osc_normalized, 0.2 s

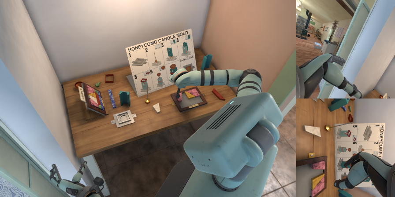R 369 -503 157, -25 -53 -81, 97 -19 -17, 31, tips 13 9 105, 13 67 105, 5 37 62. L 432 171 328, 71 -65 -28, -70 -71 -12, 81, tips 13 10 103, 18 -89 104, 3 -89 105. Base. Camera 47 262 1077, 35 -51 -79, -82 -57 0

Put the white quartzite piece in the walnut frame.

[0.100, 0.146, 0.097, 0.083, 0.100, 0.284, 0.28, 0.000, 0.007, 0.000, 0.000, 0.003, 0.000, 0.005, 0.000, 0.004, 0.000, 0.000, 0.000, 0.000, 0.000, 0.000, -1.00, 0.000, 0.000, 0.000, 0.000, 0.000, 0.000, 0.000, 0.000, 0.000, 0.000, 0.000, 0.000]
